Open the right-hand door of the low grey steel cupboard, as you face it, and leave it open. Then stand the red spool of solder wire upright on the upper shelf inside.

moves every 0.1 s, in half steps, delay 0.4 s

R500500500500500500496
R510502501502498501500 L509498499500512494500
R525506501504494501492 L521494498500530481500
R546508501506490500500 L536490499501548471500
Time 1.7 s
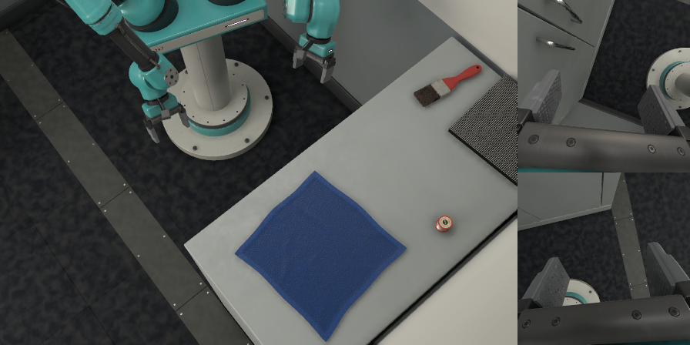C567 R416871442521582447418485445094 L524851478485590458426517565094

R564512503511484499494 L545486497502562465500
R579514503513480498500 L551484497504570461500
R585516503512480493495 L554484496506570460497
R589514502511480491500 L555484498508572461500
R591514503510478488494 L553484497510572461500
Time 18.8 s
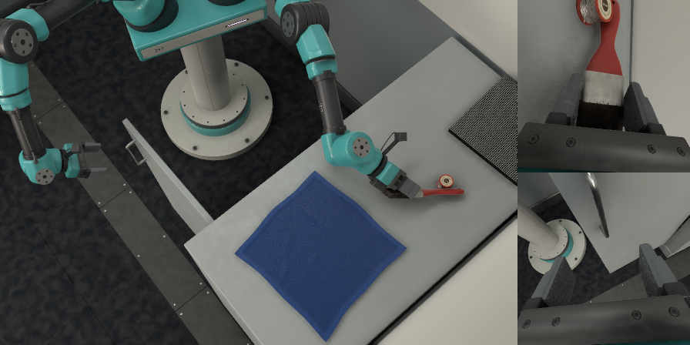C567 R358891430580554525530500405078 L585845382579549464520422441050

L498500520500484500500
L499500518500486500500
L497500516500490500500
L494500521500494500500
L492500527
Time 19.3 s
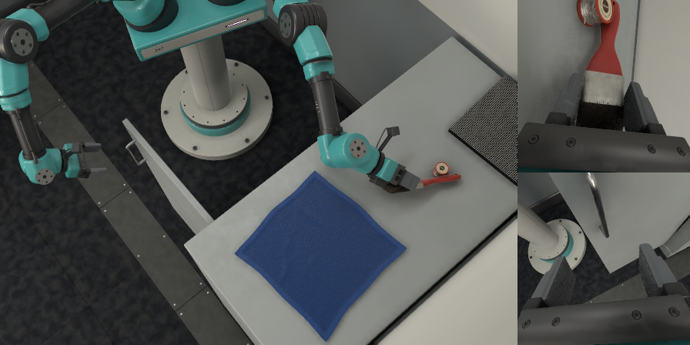C567 R358891430580554525530500405078 L585845387584549477530423444050

L492500525
L494500519
L498500512
hold
L500500500
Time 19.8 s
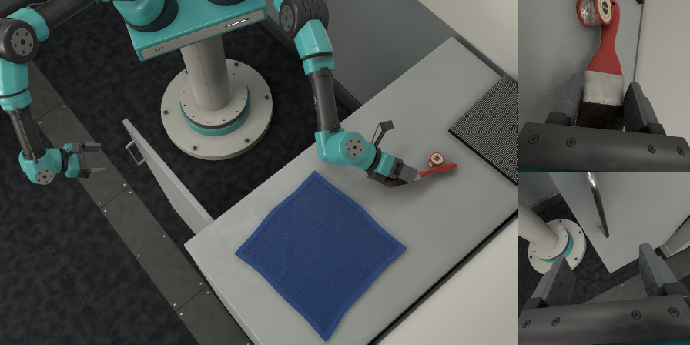C567 R358891430580554525530500405078 L584845393586549483534422447050

hold
hold
hold
L504486489502500499500
L508472481504500499500
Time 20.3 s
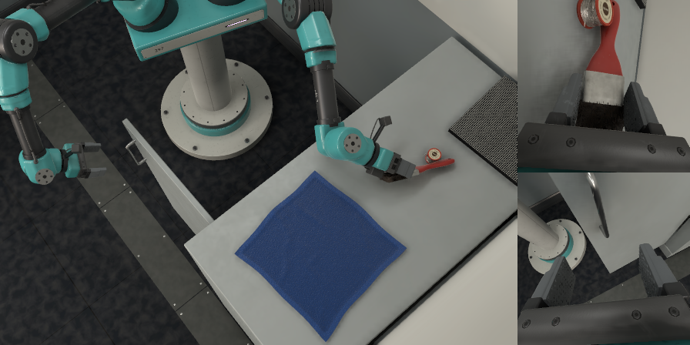C567 R358891430580554525530500405078 L583845396585549483534422447050

L504456489510502501500
L501446502516504501500
L504448520520502502500
L514466538524500505500
L526484565527498506500
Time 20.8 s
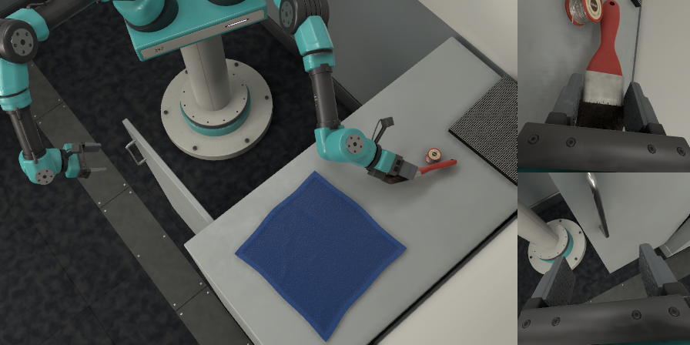C567 R358891430580554525530500405078 L584842393585550485534424445050

L535500584529498507500
L542506596531496507500
L543510599533496510500
L544512601533496510500
L542512601533494510500
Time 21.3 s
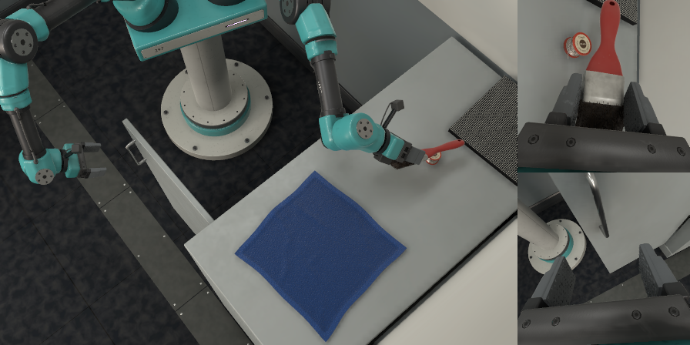C567 R358891430580554525530500405078 L588832404583555495536439429050

L543512599533494508500
L542510601533496508500
L542508601533496510500
L543510599531496509500
L541518590529496507500
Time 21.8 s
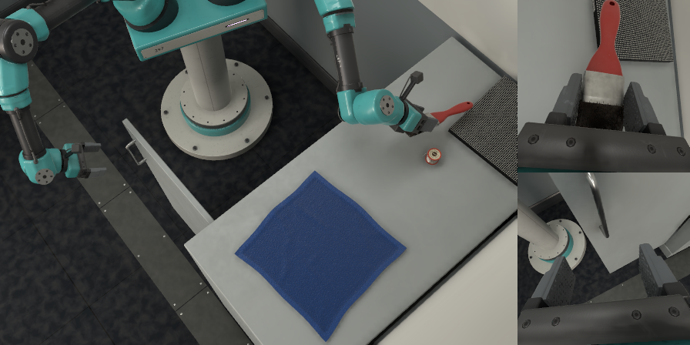C567 R358891430580554525530500405078 L600835430578560516543466417050

L537526576525496506500
L529540555517498505500
L522548532508498502500
L514552515
L510548507
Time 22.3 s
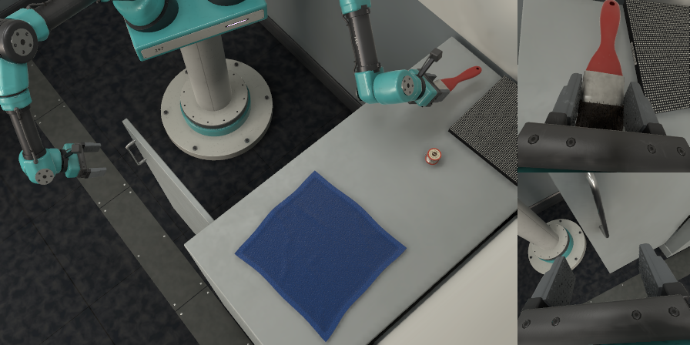C567 R358891430580554525530500405078 L612839456573558536548494412050

L505536504
L502522501
L500512500
hold
hold
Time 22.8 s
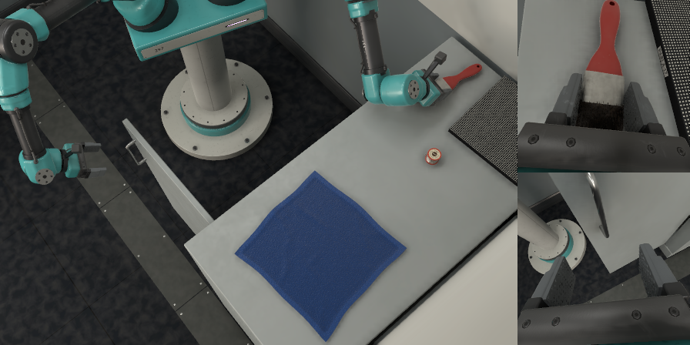C567 R358891430580554525530500405078 L617851463571557540549500413050

hold
L500502500499500502516
hold
hold
L500502500499500502500
L498488499499502502500
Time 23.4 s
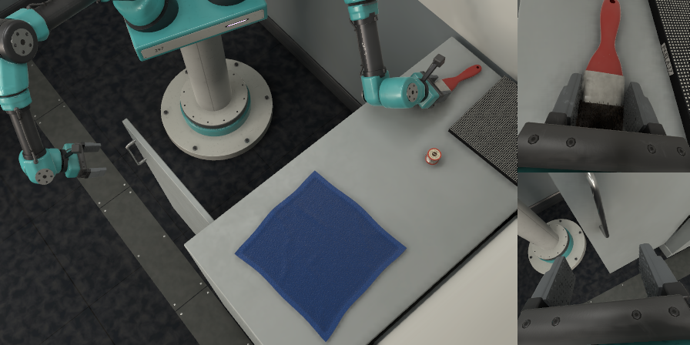C567 R358891430580554525530500405078 L617853463572556540549500413050

L493466496499504502500
L488448486499508502503
L485440473499516502500
L483446459499524504500
L484462451501530504500
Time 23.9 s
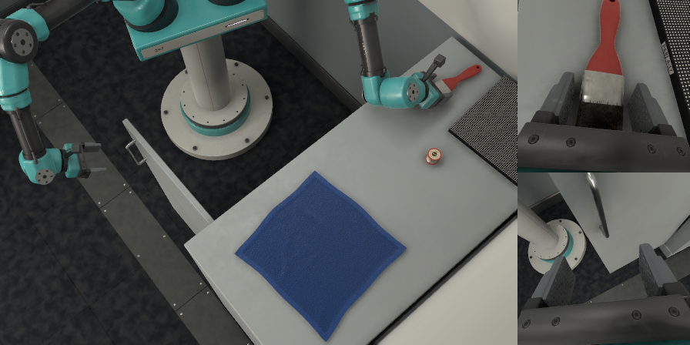C567 R358891430580554525530500405078 L617853463572557540548500412066

L486480443501536504500
L487492440500538506500
L487496440500538506500
L486498437500538506500
L486498437498538506500
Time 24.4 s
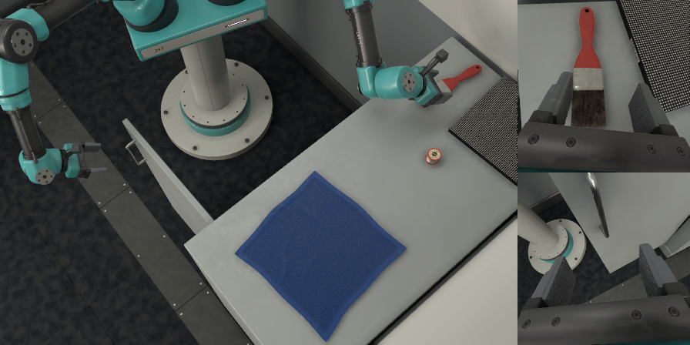C567 R358891430580554525530500405078 L613839454576560527532501405069

L486498437498538506500
L485498439500538506500
L485498439500538506500
L485498439498538506500
L485498441498538506500
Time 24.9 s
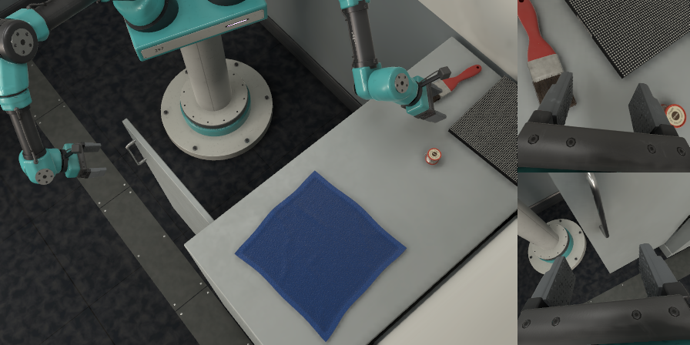C567 R358891430580554525530500405078 L609838438577564500497503400069

L484496443500536506500
L485496447500532506500
L486498456499528504500
L491500468499520502500
L497498482499512502500
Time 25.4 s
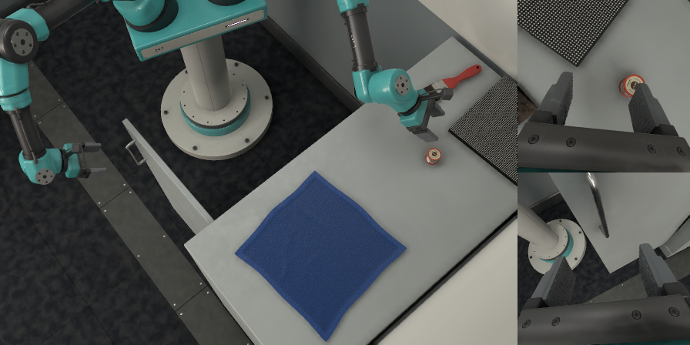C567 R358891430580554525530500405078 L605838421568568474463502407069

L498500493
hold
hold
hold
L508518494500500500497
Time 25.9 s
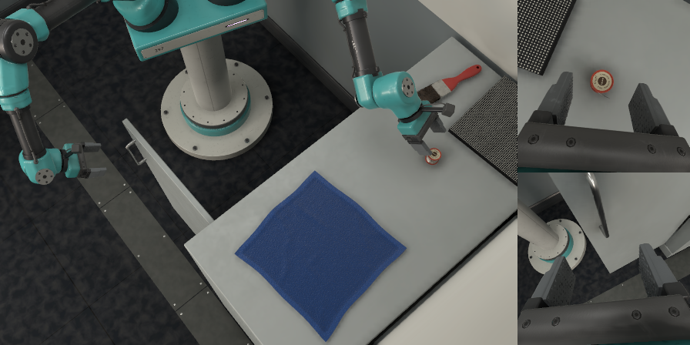C567 R358891430580554525530500405078 L601837411558571460443500418069

L519538487
L524552482500500500495
L524550482500500500494
L522546484
L516536488
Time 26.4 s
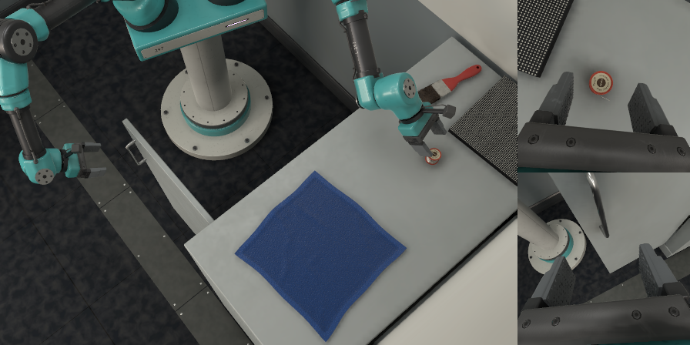C567 R358891430580554525530500405078 L603840410558571460443500418066

L508518494
hold
hold
L500500500500500500460
L500500500500500500460
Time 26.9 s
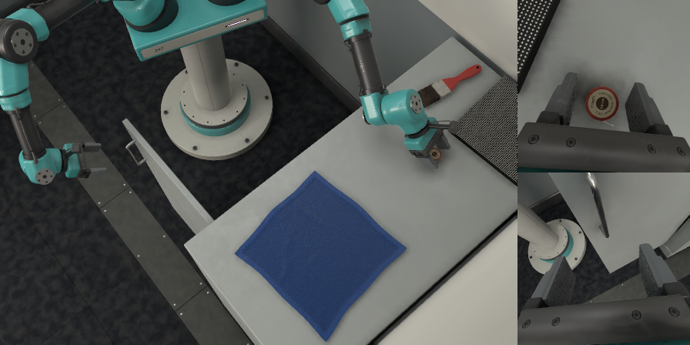C567 R358891430580554525530500405078 L608851406558571460443500418060

L500500500500500500460
L500500500500500500460
L500500500500500500460
hold
hold
hold
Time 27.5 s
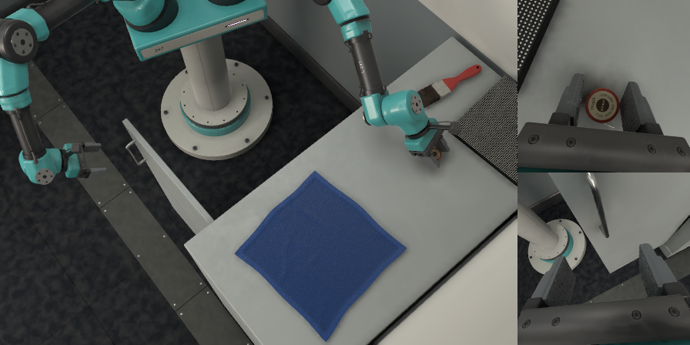C567 R358891430580554525530500405078 L608852406558571460443500418041

L490480505498496499500
L478460510497492497500
L456448520498490499500
L439454529502488501500
L417466537504486501500
L404488542503486503500
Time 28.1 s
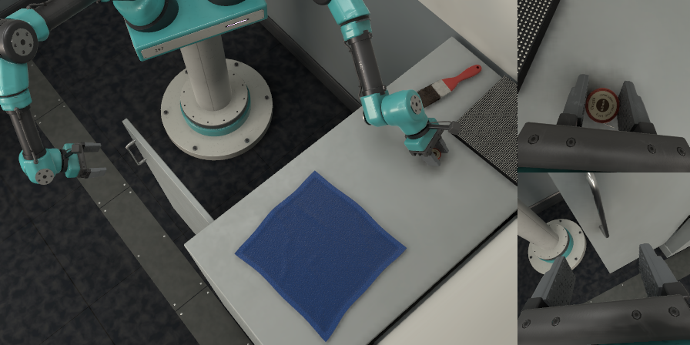C567 R358891430580554525530500405078 L608851407558571460444500417036

L399500544503488503500
L398502546503490503500
L399502544501492502500
L396502546502494501500
L396502546500494500500
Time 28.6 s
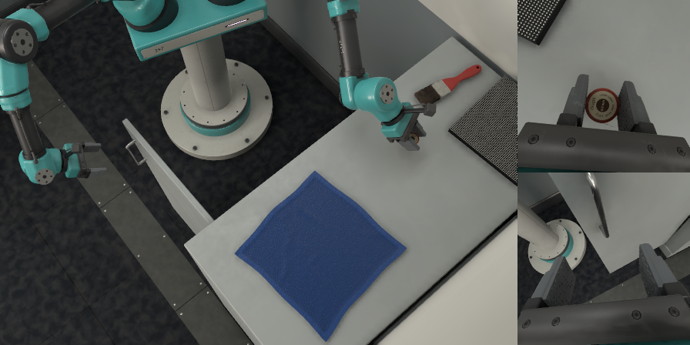C567 R358891430580554525530500405078 L589841415563571467453500412036

L397502544
L395502543500500500500
L397502542
L398508540500502500500
L396518539498504499500
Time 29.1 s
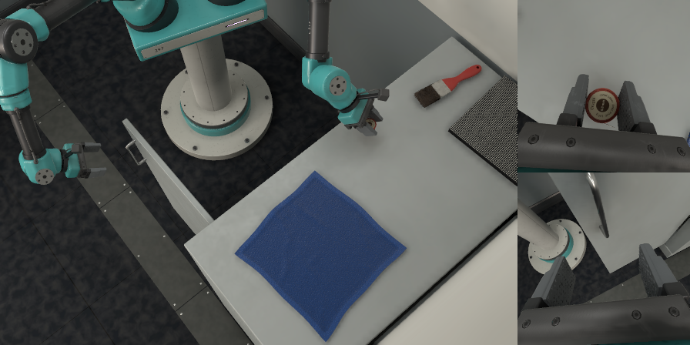C567 R358891430580554525530500405078 L562841427564571472460500409036

L402536533500504500500
L411554525502504501500
L426576515
L441590507502502501500
L457602497502500501500
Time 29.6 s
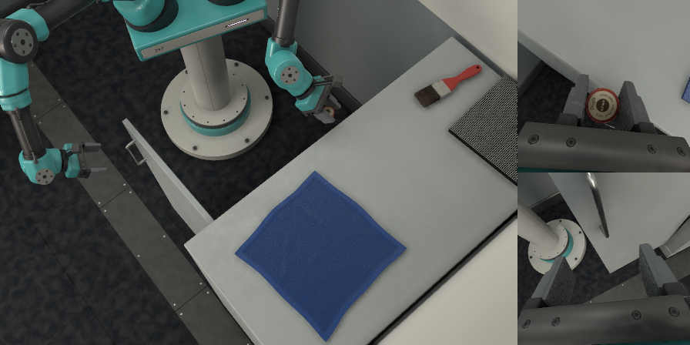C567 R358891430580554525530500405078 L534842438565570469458499409036

L469606491
L477608487
L479606485
L482608484502502501500
L484610483502506501500
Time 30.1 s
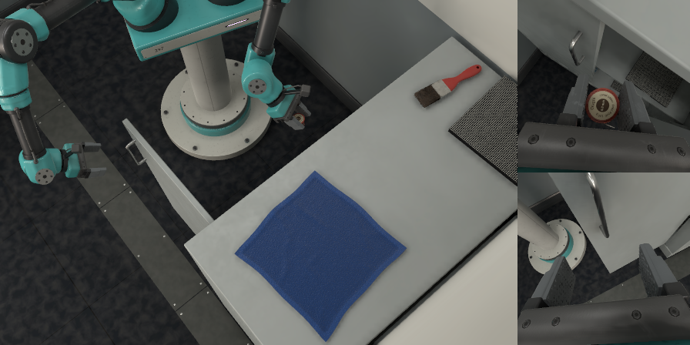C567 R358891431580554525530500405078 L516863441564570469456500410036

L488606478501508502500
L497604470501508502500
L513596456500508500500
L527586446500508500500
L537568440498508501500
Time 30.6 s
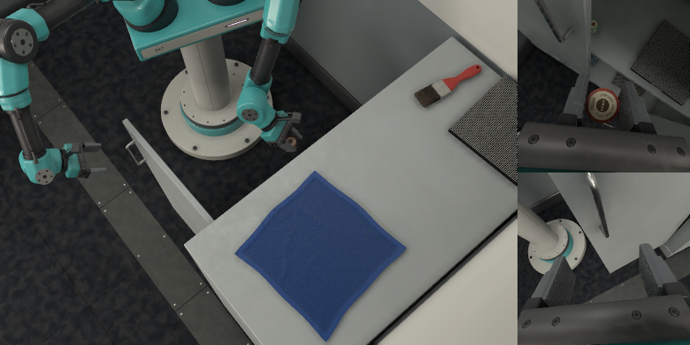C567 R358891430580554525530500405078 L510893437563571469455501411036

L540550443496508501500
L537532455498508499500
L526518468498506499500
L514506481
hold
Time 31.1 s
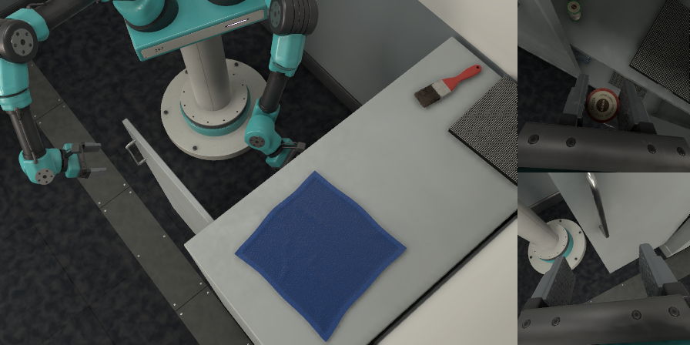C567 R358891430580554525530500405078 L514917425561571465449501414036

L500498500
hold
L502502499
L513514491
L527532481
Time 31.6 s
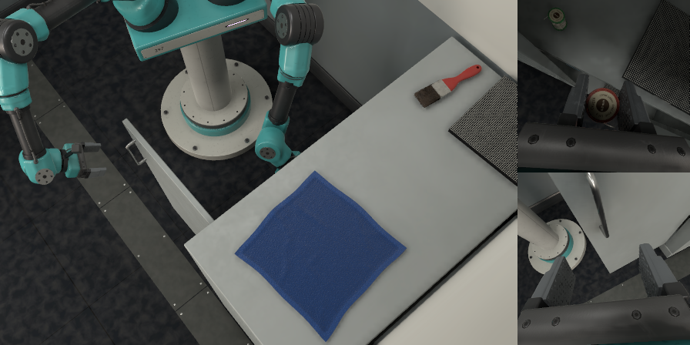C567 R358891430580554525530500405078 L520923418559571461445500416036

L543552469
L555566463
L560572460
L560572460
L553570462
L543566469
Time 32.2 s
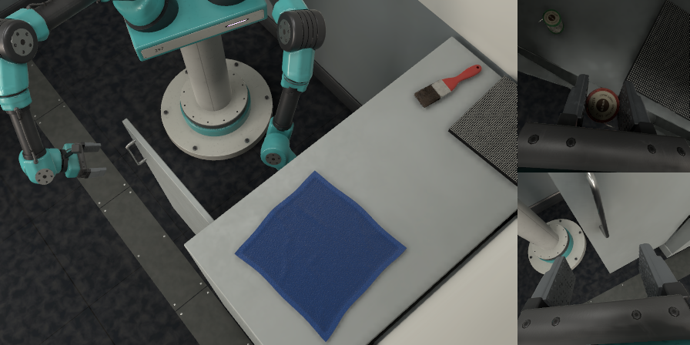C567 R358891431580554525530500405078 L526929414559571462446500416036

L530560478498502499500
L520550483
L509536490
L503524497
L501512498
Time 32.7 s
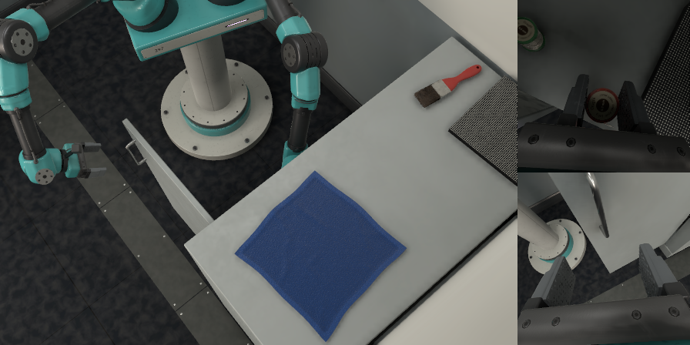C567 R358891430580554525530500405078 L540948404559571462446500416036

hold
hold
L499504502500500500510
L499500502502500501520
hold
